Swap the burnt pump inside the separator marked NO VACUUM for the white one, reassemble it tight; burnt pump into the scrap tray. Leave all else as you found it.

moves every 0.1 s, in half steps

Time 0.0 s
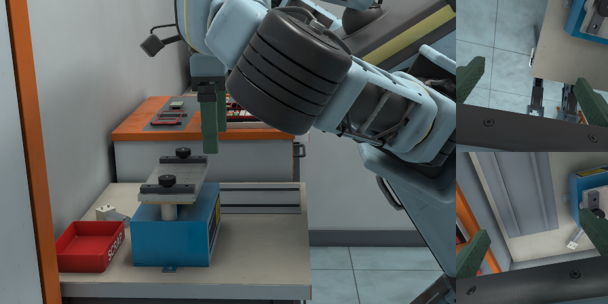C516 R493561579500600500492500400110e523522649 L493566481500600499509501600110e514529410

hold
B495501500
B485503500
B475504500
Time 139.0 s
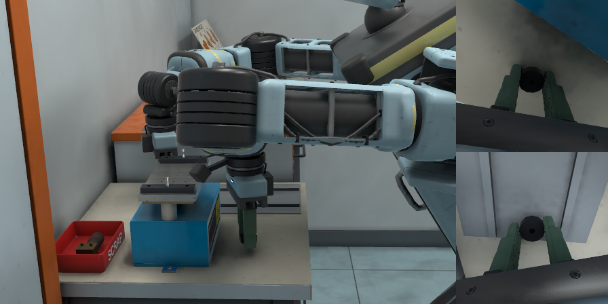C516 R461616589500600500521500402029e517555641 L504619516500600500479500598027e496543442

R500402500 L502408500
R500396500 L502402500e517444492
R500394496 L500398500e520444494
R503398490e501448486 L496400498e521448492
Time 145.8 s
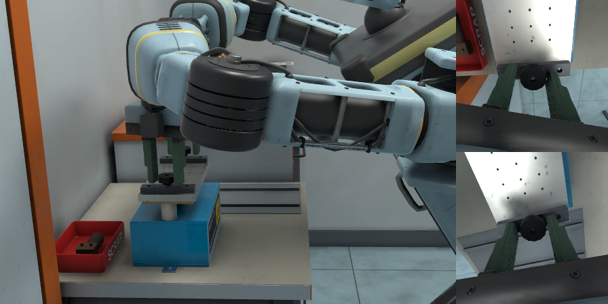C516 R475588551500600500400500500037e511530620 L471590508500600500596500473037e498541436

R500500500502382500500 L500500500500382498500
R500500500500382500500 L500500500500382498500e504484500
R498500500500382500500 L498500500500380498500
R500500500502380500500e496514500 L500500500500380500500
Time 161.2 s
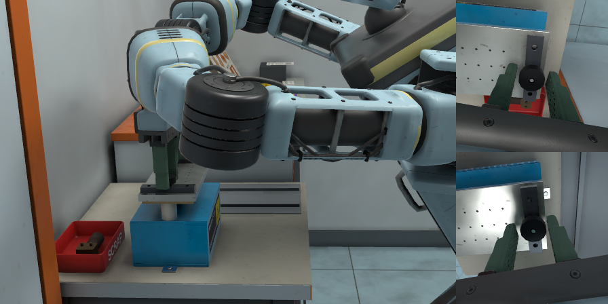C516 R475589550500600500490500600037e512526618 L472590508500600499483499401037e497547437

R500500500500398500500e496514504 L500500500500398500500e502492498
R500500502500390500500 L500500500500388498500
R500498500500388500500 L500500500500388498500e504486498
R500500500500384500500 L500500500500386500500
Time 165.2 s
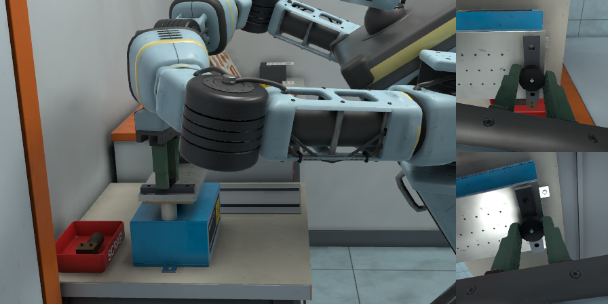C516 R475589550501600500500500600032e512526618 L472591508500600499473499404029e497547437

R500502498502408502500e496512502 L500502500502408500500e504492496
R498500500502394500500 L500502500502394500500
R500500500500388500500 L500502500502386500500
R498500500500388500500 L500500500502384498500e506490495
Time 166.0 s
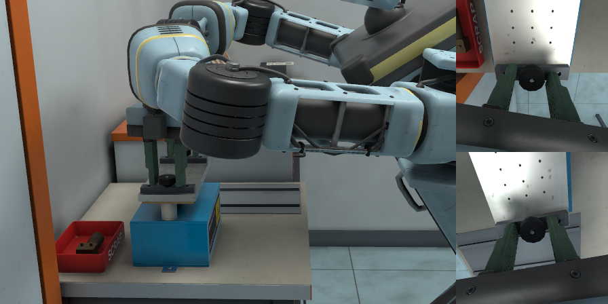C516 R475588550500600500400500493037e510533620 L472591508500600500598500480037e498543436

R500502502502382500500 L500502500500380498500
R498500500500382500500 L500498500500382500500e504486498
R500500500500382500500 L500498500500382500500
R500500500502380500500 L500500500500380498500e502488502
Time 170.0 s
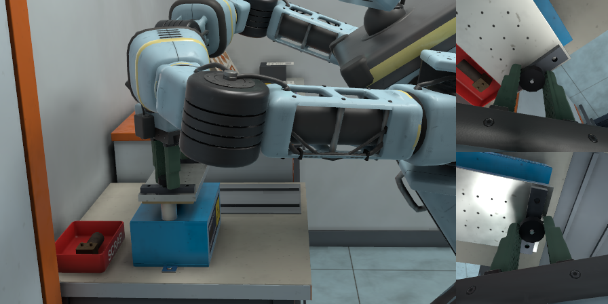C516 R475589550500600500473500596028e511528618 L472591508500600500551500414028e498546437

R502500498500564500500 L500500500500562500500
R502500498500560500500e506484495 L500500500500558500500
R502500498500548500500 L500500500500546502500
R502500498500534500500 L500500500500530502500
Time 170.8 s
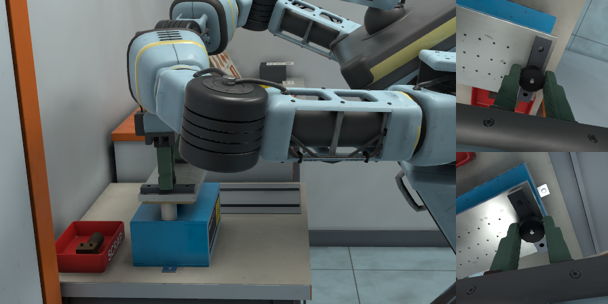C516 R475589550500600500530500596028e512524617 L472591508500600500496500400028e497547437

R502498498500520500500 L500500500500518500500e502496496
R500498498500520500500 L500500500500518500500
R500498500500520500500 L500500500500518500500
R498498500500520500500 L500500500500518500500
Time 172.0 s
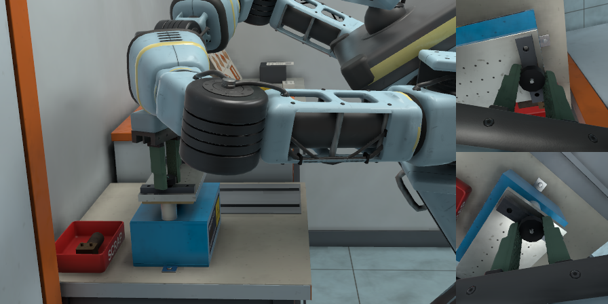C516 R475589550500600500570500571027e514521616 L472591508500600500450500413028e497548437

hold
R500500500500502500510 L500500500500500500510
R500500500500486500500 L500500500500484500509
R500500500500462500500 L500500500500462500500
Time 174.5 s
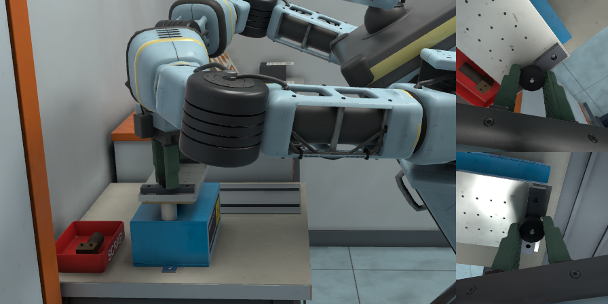C516 R475589550500600500472500596027e511528618 L472591508500600500550500414029e497546437

R502498498500522500500 L500500500500518500500
R502498498500522500500e506486497 L500500500500518500500
R502498498500520500500 L500500500500518502500e500496498
R500500500500494500500e498506502 L500500500500494500500
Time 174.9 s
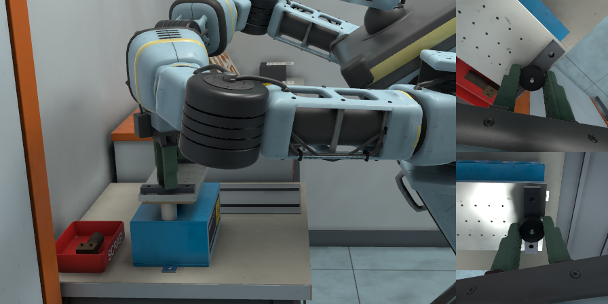C516 R475589550500600500485500599027e512526618 L472591508500600500539500408029e497546437

hold
hold
hold
hold
L500500500500522500500
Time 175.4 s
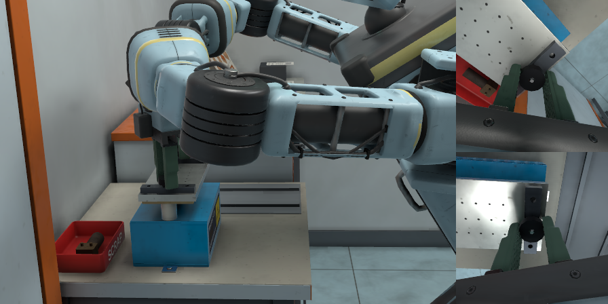C516 R475589550500600500480500598027e511528618 L472591508500600500544500410029e497545437

L500500500500546500500
L500500500500554500500
L500500500500554500500
L500500500500556500500
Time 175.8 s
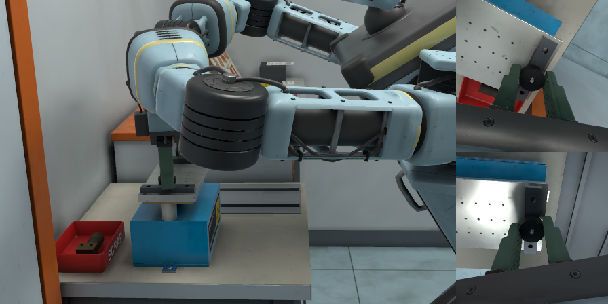C516 R475589550500600500480500598027e511528618 L472591508500600499509499400029e497547437

L500500500500554500500
L500500500500540500500
L500500500500528500500
L500500500500492500500
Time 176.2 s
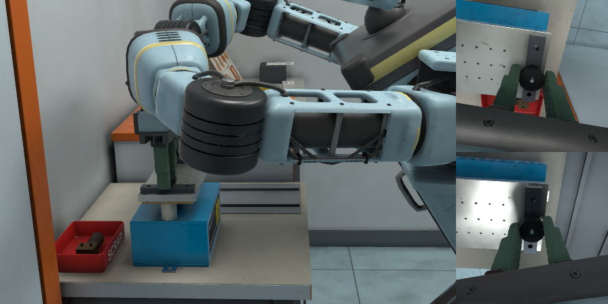C516 R475589550500600500480500598027e511528618 L472591508500600499480499402029e497548437

hold
hold
hold
hold
R500500500500516500500 L500500500502514500500
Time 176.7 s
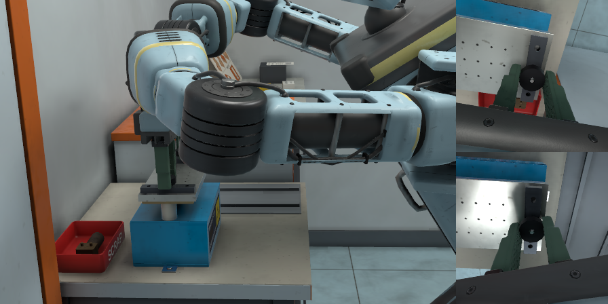C516 R475589550500600500480500598027e511528618 L472591508500600499486499401029e497548437

R500500500500532500500 L500500500502530500500
R500500500500538500500 L500500500502538500500
R500500500500538500500 L500500500502538500500
R500500500500530500500 L500500500500528500500
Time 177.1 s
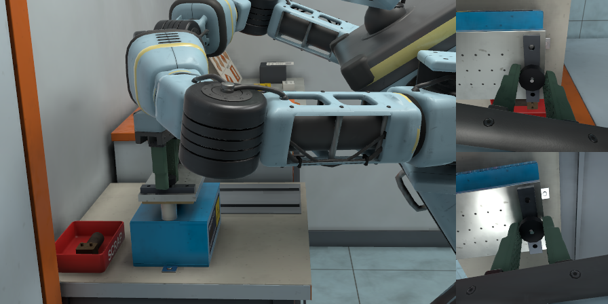C516 R475589550500600500503500600027e512527618 L472591508501600500464500407029e497549437

R500500500500518500533 L500500500500516502531
L500500500500508502500
L500500500500504500500e502492498
hold
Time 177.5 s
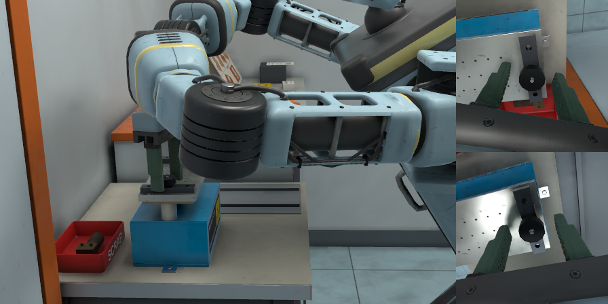C516 R475589550500600500510500599054e512526618 L472591508500600500457500410052e497549437

hold
hold
R500498500 L500498500
R500488500 L500488500
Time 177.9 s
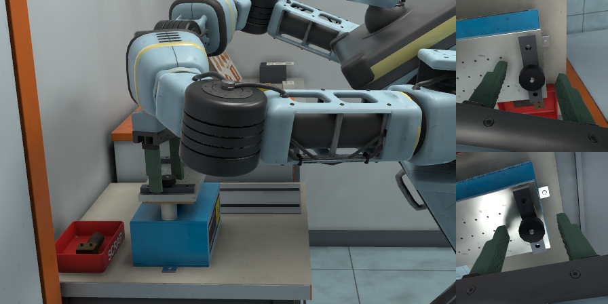C516 R475589550500600500511500599060e512526618 L472591508500600500457500410060e497548437

R500476500 L502476500
R502454502 L504454498
R507436507 L505436492
R524432522 L520434474e520446476
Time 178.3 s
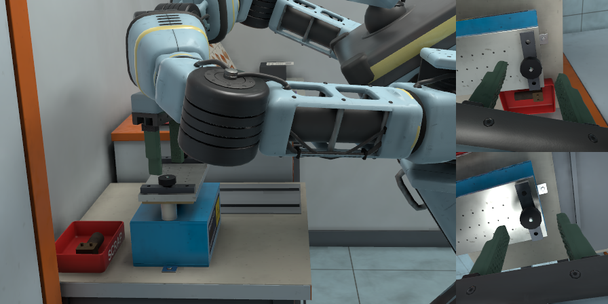C516 R476580551500600500511500599060e514522618 L472581507500600500457500410060e497544437

R544442540 L536442453e532446453
R554458547 L543456442
R550472548 L541470444e533482447
R537484535 L529484459e529482459
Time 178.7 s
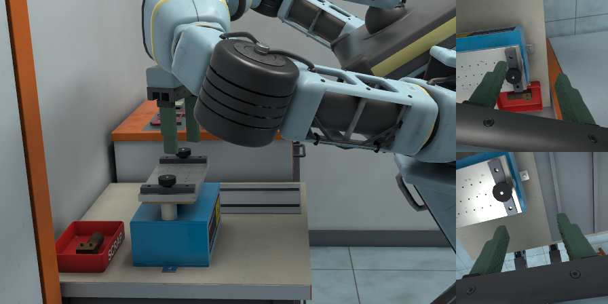C516 R486570561500600500511500599060e521518629 L481572496500600500457500410060e505536426

R522490520 L518490474e522482474
R511496509 L509496489
hold
hold
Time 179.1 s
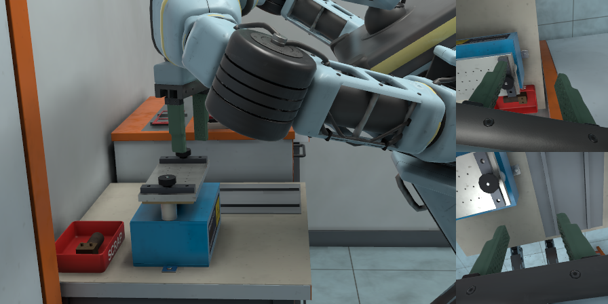C516 R489568563500600500510500599060e524517633 L483570493500600500457500410060e508534423

R498500500
hold
hold
hold
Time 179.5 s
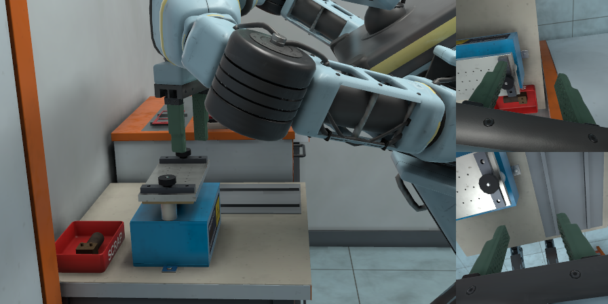C516 R489568563500600500511500599060e523517632 L483570493500600500457500410060e508534423

hold
hold
hold
hold
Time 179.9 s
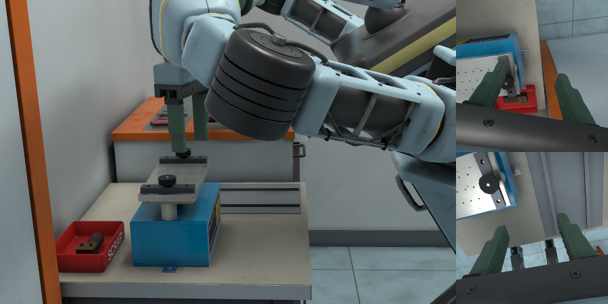C516 R489568563500600500511500599060e523517632 L483570493500600500457500410060e507534423

done
